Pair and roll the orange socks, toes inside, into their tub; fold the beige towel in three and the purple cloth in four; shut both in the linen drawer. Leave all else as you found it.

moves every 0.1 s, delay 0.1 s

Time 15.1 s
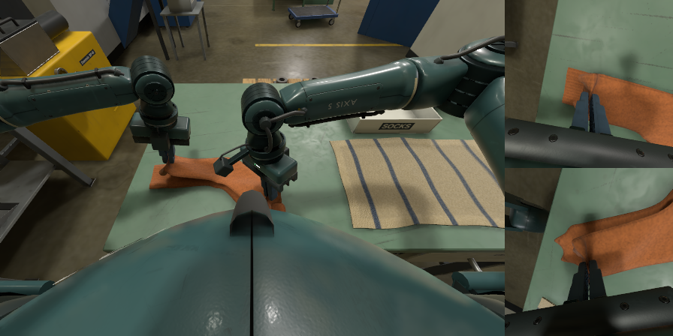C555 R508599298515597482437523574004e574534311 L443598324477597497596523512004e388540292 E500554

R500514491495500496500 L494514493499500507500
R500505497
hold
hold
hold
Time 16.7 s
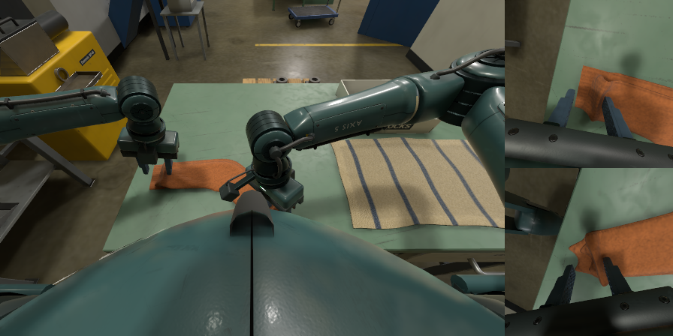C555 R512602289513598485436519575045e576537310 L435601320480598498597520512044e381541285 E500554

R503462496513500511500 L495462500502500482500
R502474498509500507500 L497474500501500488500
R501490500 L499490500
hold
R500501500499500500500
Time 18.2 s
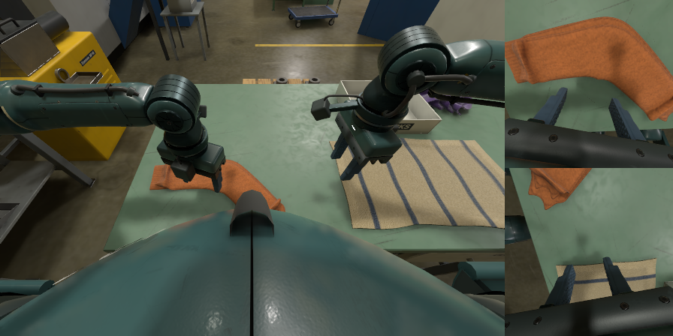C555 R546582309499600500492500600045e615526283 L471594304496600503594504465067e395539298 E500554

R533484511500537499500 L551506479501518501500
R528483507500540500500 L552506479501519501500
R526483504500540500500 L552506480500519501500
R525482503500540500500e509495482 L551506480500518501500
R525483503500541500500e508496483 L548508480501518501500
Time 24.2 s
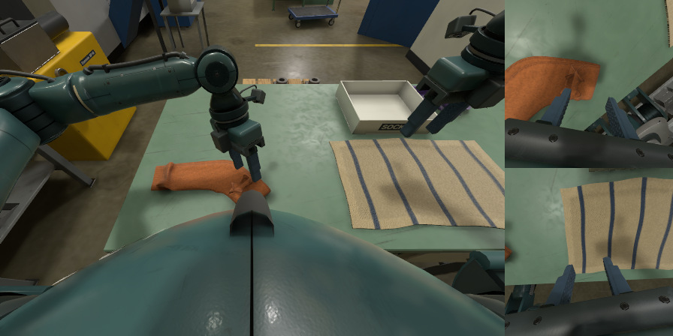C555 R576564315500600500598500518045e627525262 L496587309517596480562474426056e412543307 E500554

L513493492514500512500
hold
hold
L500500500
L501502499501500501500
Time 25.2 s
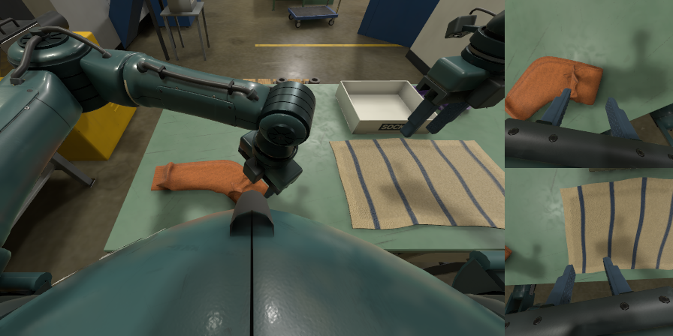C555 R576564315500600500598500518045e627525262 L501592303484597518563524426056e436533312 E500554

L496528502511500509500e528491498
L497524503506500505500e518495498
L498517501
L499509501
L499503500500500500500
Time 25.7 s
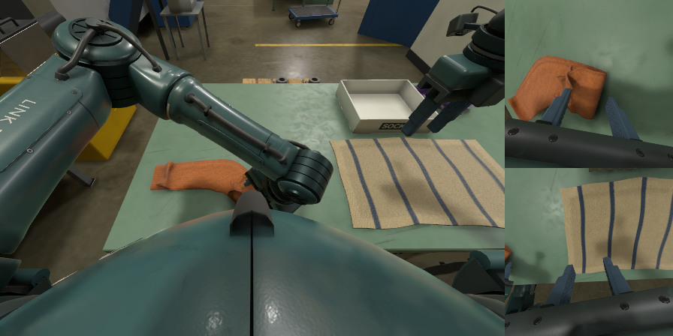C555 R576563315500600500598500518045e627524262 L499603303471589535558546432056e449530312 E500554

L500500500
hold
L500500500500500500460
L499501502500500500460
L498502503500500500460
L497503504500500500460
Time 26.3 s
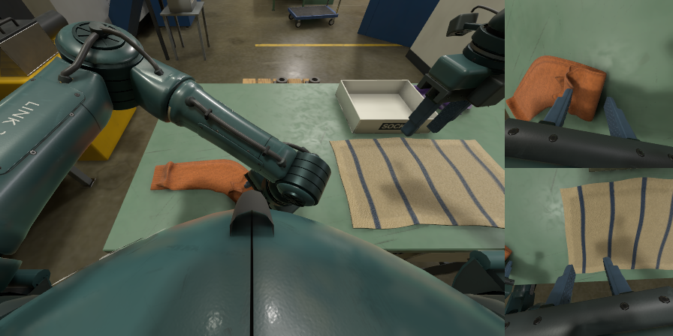C555 R576563315500600500598500518045e627524262 L499604304471589535558546432047e449531312 E500554

L496503504500500500462
L496503504
L497503504
L498503503
L498501503499500499500
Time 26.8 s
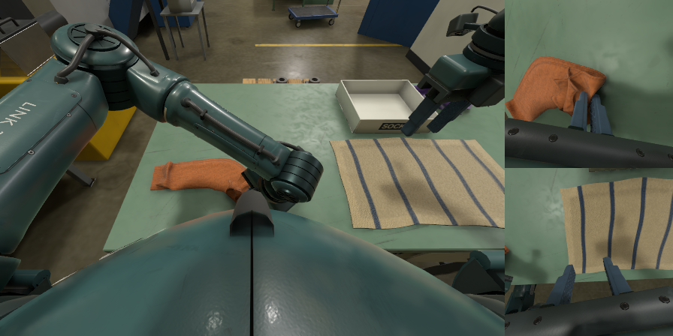C555 R576563315500600500598500518045e627524262 L497606306471589535558546432005e447531312 E500554

L497495503494499495500
L497489503488498490500
L495484505482496484500
L494483506479493479500
L492486509478491477500
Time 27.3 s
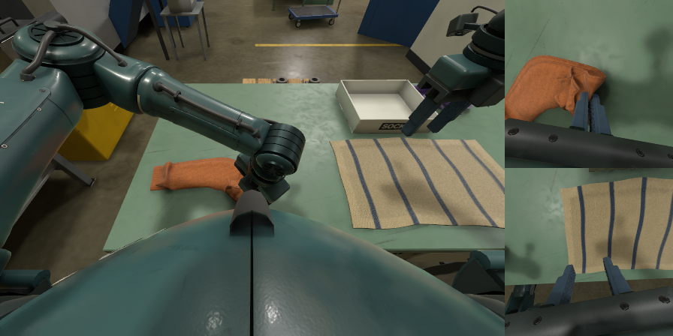C555 R576563315500600500598500518045e627524262 L496602307482596520565526429005e434531312 E500554

L490491511479489477500
L488495513480488477500
L488498514480487476500
L488501515482486475500
L487503516484486475500e461524472
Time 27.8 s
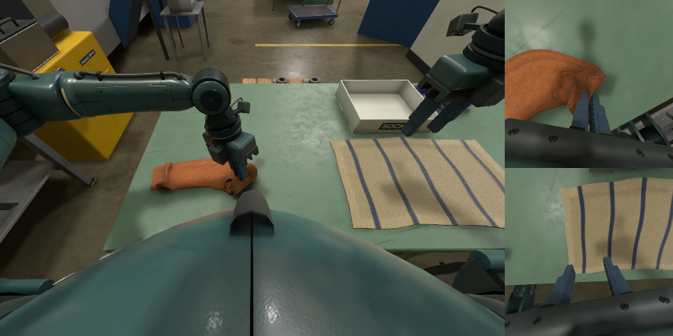C555 R576563315500600500598500518045e627524262 L491597313520597486577476441005e404541303 E500554

L486506516486486475500
L486508517486487475500
L486512516487492476500
L487514515490497479500
L492510509495499487500
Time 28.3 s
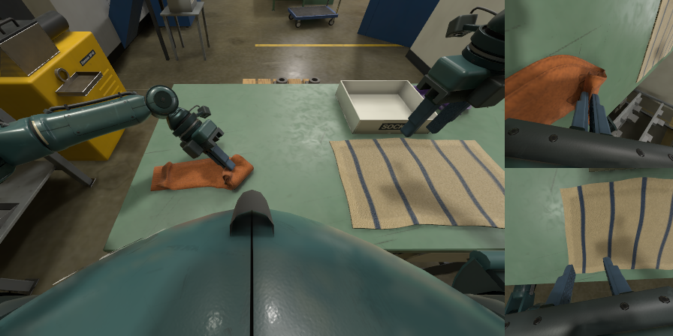C555 R576563315500600500598500518045e627524262 L483601322568567471562426474004e389556289 E500554

hold
hold
L500500500500500500500
hold
hold
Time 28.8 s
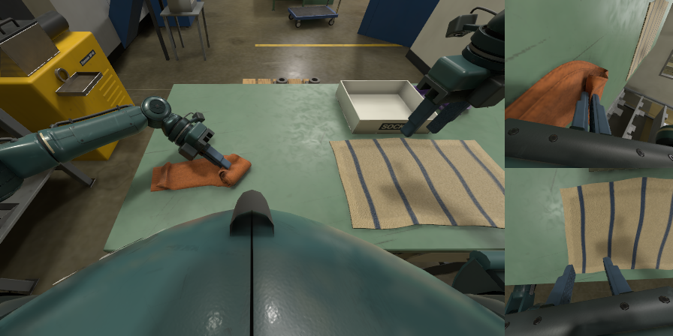C555 R576563315500600500598500518045e627524262 L481603325576557469553418478004e389560287 E500554

L502497499500500500540
L502494499500500501540
L497489502501500502540
L491485504502500505535
L488481505504500510500
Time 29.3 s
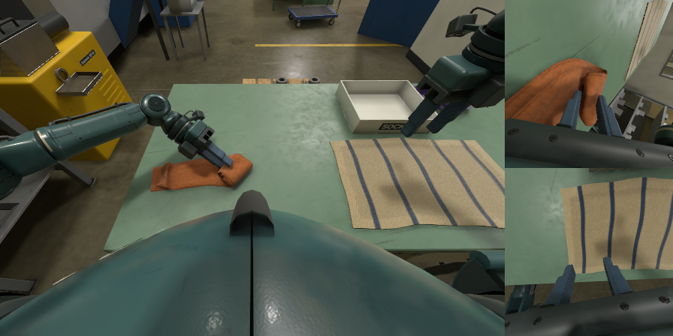C555 R576563315500600500598500518045e627524262 L481601325575558469554419477030e388559287 E500554

L490479505506501516500
L498481501510501523500e505466515
L507483497512501528500e513461521
L511484495514504528500
L512486494514509526500
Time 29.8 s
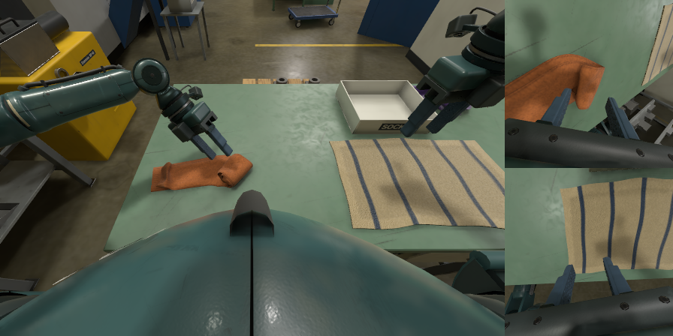C555 R576563315500600500598500518045e627525262 L478591326551583478576444467056e390545293 E500554

L514489493514517522500
L515491492514523519500
L516492492513526518500
L515492493512525517500
L510495496507516510500
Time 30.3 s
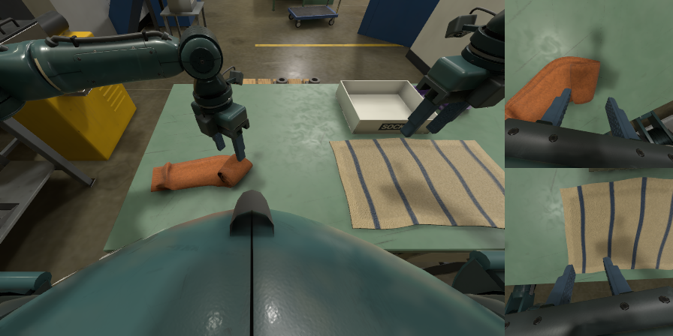C555 R576563315500600500598500518045e627525262 L486586322510599494574489434056e407531305 E500554

hold
L500500500500500500500
hold
hold
L503510500507494507500
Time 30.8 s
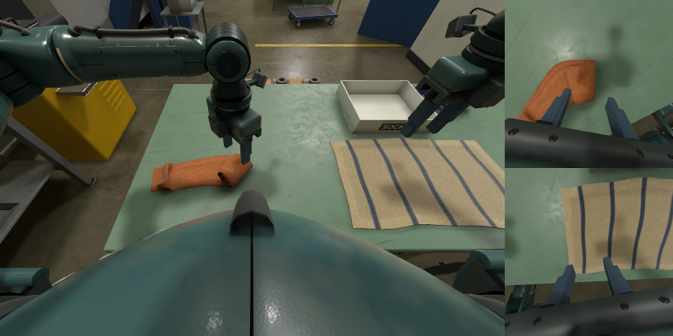C555 R576563315500600500598500518045e627525262 L488584321500600500565500424056e414528308 E500554

L505519500514488514500
L507523499517486518500e545493510
L506524499516486517500e547496508
L502527501514490515500
L498529503510495512500
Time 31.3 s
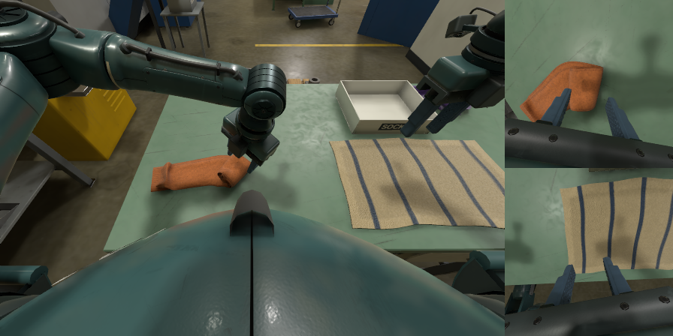C555 R576564315500600500598500518045e627525262 L491593321476595519574530440056e430526311 E500554

L496526503506499507500
L497520501503500503500
L498510501501500501500
L500504500
hold
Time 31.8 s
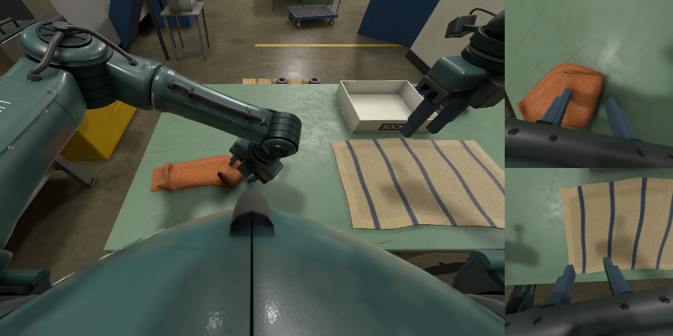C555 R576564315500600500598500518045e627525262 L490605322463589527572546448056e439531312 E500554

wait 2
L498501501500500500460
L497503502500500500460
L495504503500500500460
L495503503500500500460
L495503503500500500490
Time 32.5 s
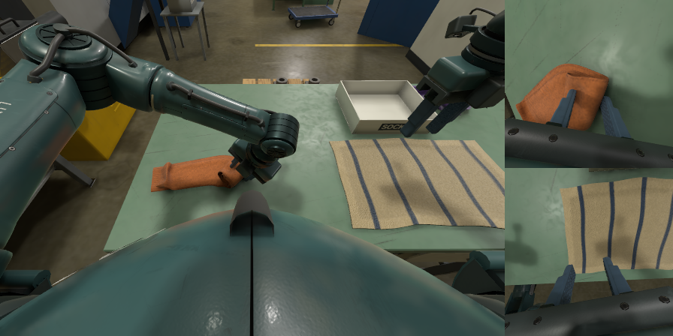C555 R576564315500600500598500518045e627525262 L489606322463589527572546448041e438531312 E500554

L496503503499500500490
L497502503499500500490
L499501502500500500490
L507499503500500500493
L515496504499500499493
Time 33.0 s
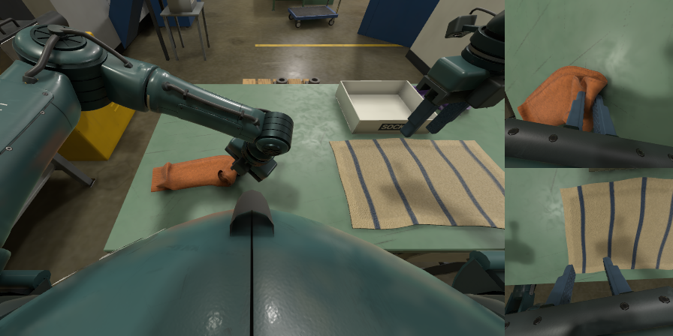C555 R576564315500600500598500518045e627525262 L487606324463589527572546448014e436532312 E500554

L519492505496498494494
L517489505493496489494
L507487503489493482495
L496488501486491477500e452503495
L489490501487487474500
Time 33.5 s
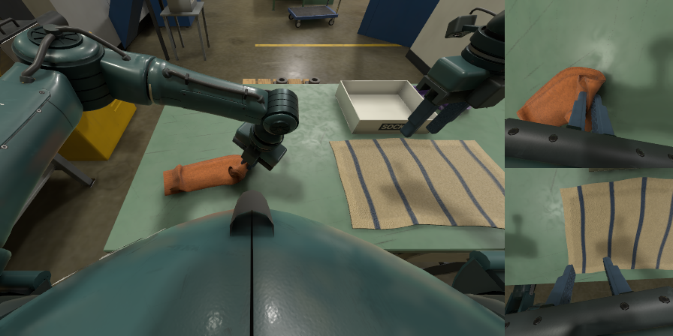C555 R576564315500600500598500518045e627525262 L493602326475596516580530448010e434532312 E500554

L487492501489482474500
L486494501491480475500
L486496500491480475500
L485498500493480475500
L484500501495479475500
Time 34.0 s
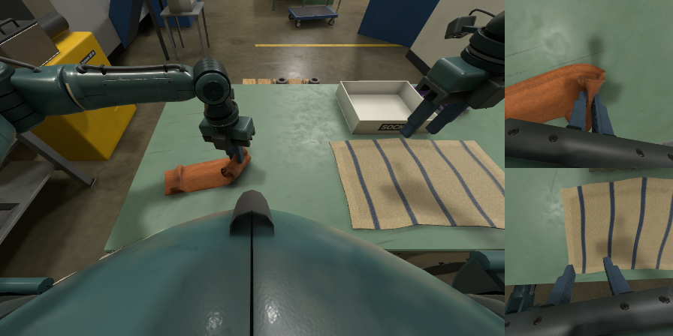C555 R576564315500600500598500518045e627525262 L487598326520598497594480474010e405539304 E500554

L483502502498478476500
L483504502500478476500
L482506502501479476500e460513455
L481508502501481476500
L481511501502488476500
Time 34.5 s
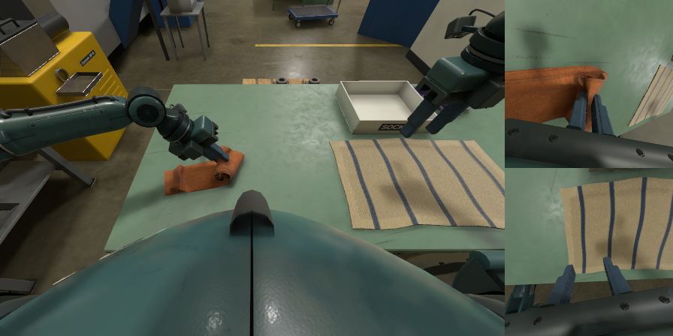C555 R576564315500600500598500518045e627525262 L478599327560579510579439509010e381548283 E500554

L482512501504496477500
L488509502504499486500
L495503502
L500500500500500499500
hold
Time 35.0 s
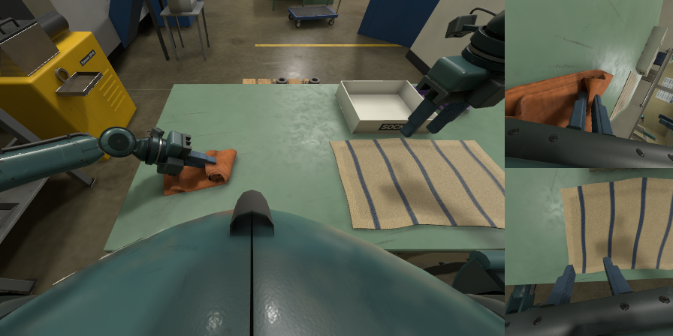C555 R576563315500600500598500518045e627525262 L471603328579558520556418514010e373554268 E500554

hold
hold
L501500500
hold
hold
hold
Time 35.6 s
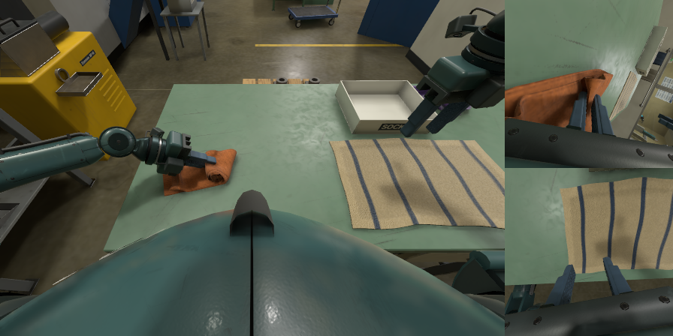C555 R576564315500600500598500518045e627525262 L471603328580557520556418514010e373554268 E500554

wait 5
L501497500500500500540
L501493500500500500540
L496489500500500502540
L491485498499500505500
L488482497497500510500
L490480497496500516500
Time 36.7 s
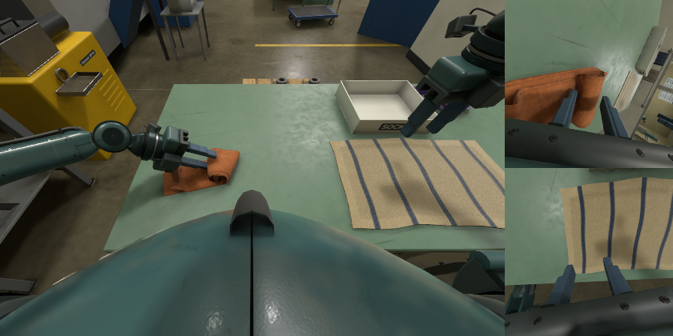C555 R576564315500600500598500518045e627525262 L469599328578560519558420514042e372551267 E500554

L498482500494500524500
L507484503493501530500e526478547
L512486505494504532500
L513487507496509530500
L515490507498516527500
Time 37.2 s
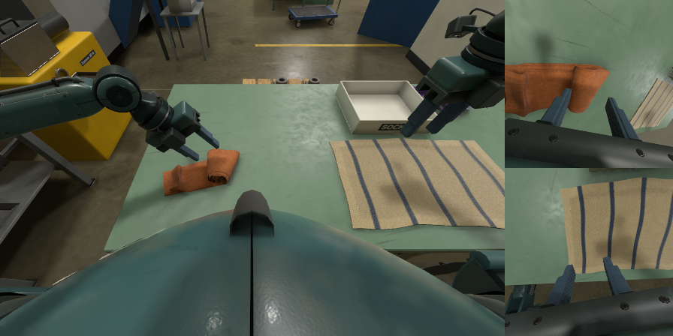C555 R576564315500600500598500518045e627525262 L469590328545589511587454519056e380541283 E500554

L517491508499522524500
L518492509499526522500
L516492509499525520500
L510495506500516513500
Le512492505
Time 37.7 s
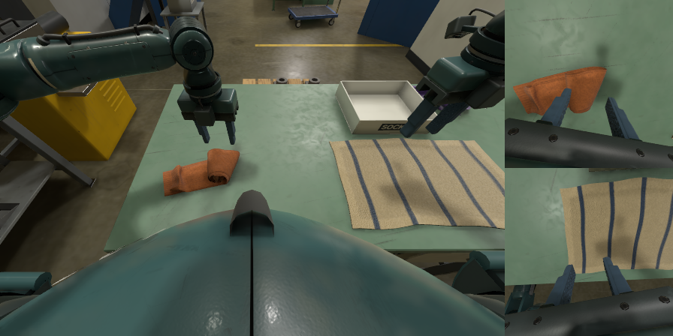C555 R576564315500600500598500518045e627525262 L478585332504600500598496483056e405531304 E500554

L500500501
hold
L501502499500500501500
L505511493503501510500
L509520488505503520500
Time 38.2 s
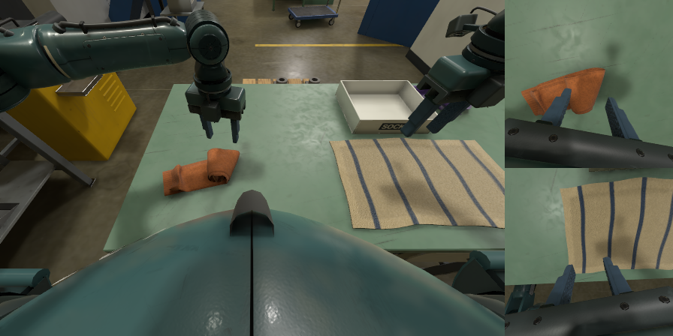C555 R576563315500600500598500518045e627524262 L479584333499600500598501478056e409529306 E500554

L511524486507504525500
L509525488507503524500
L503528492505502519500
L498529497503501513500
L496525500502500507500
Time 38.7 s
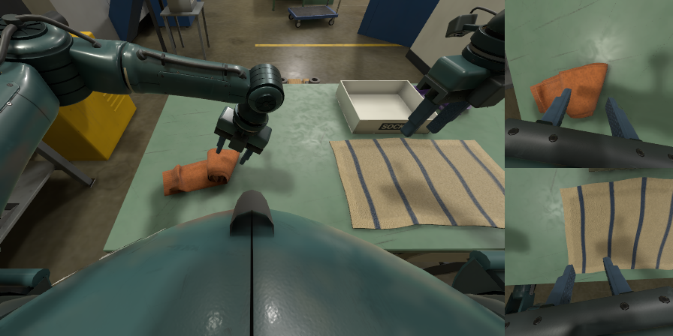C555 R576563315500600500598500518045e627524263 L483597327463592511589539475056e430530312 E500554

L497517501501500503500
L499509500
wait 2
L500500500500500500500
hold
L500501500500500500460
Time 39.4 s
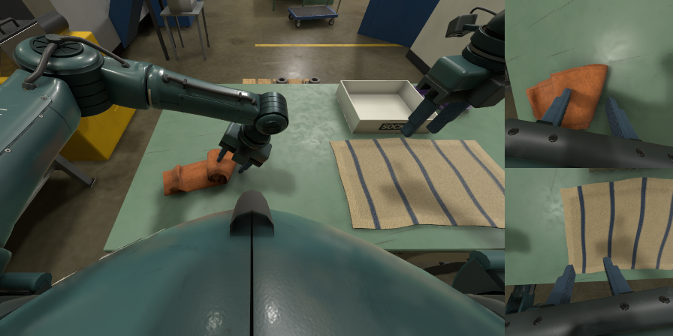C555 R576563315500600500598500518045e627524262 L482605327456589512586546476055e434534312 E500554

L499502501500500500460
L496502501500500500460
L495502501500500500460
L495503501500500500490e497497500
L495504502500500500490
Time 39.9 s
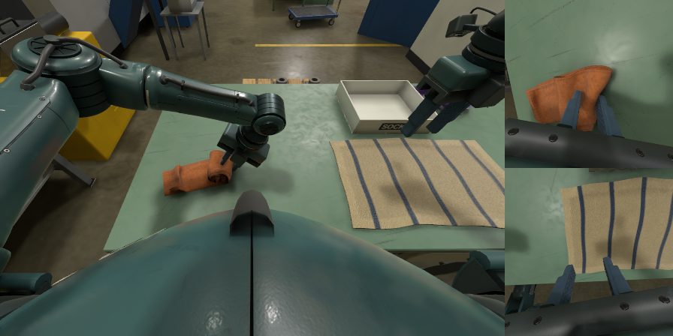C555 R576563315500600500598500518045e627525262 L480605328456589512586546476021e433535312 E500554

L495503502500500500490
L495503501500500500490
L496501500500500499492
L497497500499499495493
L496492499497497489495
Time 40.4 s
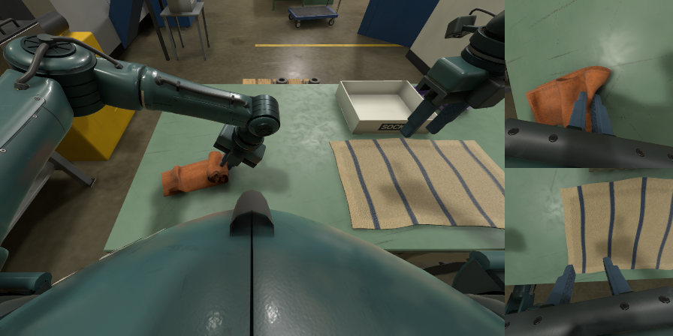C555 R576564315500600500598500518045e627525262 L478606328457589512586545476009e431534312 E500554

L493484498495495481495
L491478497494494474500
L488480496495491471500
L485486495497487471500
L483491494498485471500
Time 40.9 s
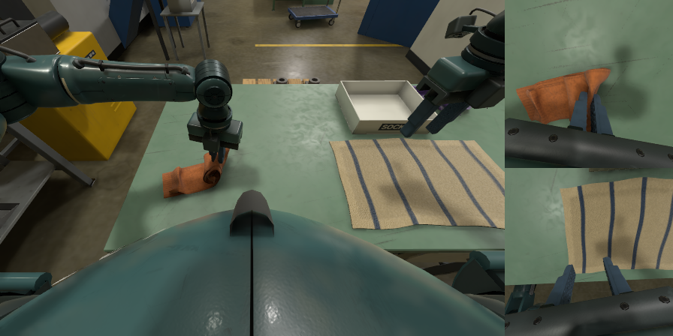C555 R576564315500600500598500518045e627525262 L474598327495600502599505485008e408533305 E500554

L482494493498484472500
L481497493499484473500e447512452
L480500494501484473500e450511445
L479503493503483473500e456511440
L478506493505483474500e463509437
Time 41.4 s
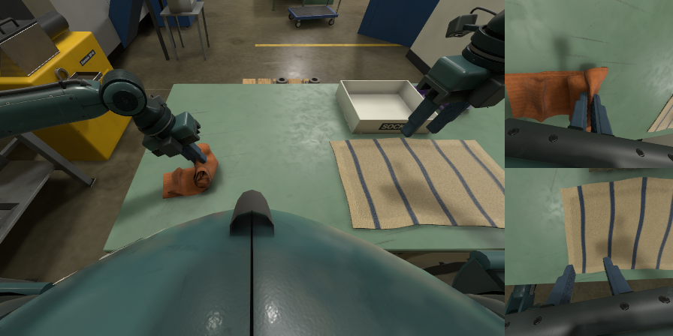C555 R576563315500600500598500518045e627525262 L464595323543590508589456512007e379540282 E500554

L478509492505485475500e471506439
L478511493505488476500e479501446
L479512494506493479500
L481513495506497482500
L488510497504499489500
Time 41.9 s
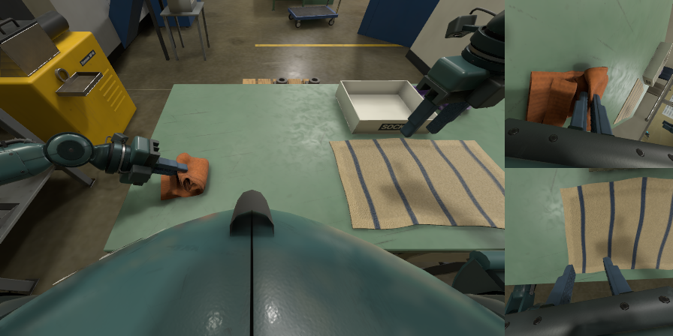C555 R576564315500600500598500518045e627525262 L452601320573563527559423522007e365542253 E500554

L495504499
L500500500
hold
hold
hold
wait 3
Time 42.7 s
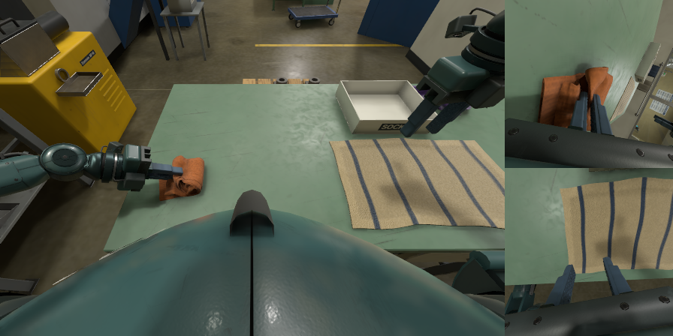C555 R576564315500600500598500518045e627525262 L450602319577558528554418521007e364542249 E500554

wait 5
L501497500501500500540
L501495501500500500540
L499492500500500501540
L496489499499500502536
L490484496498500505500
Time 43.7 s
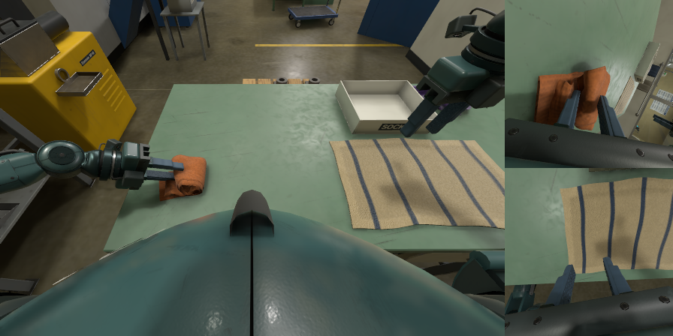C555 R576564315500600500598500518045e627525262 L450600319576558528555419520034e364542249 E500554

L486481495497500508500
L493483496494501516500
L501486500491501523500
L507487505490500528500
L510488507490499529500
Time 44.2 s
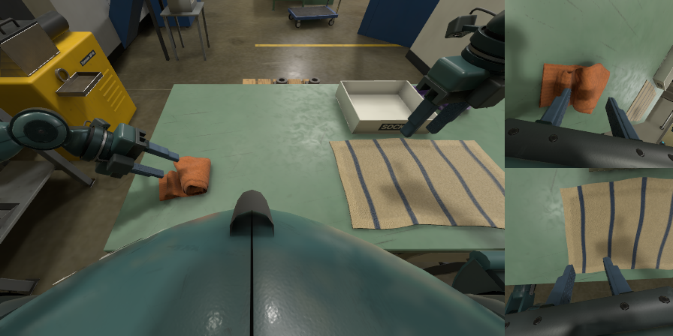C555 R576564315500600500598500518045e627525262 L447592318558579520574439527056e364539249 E500554

L513488509490499529500
L516488512490499528500
L519489514489500528500
L520491514490500527500e554484565
L513494509494500518500
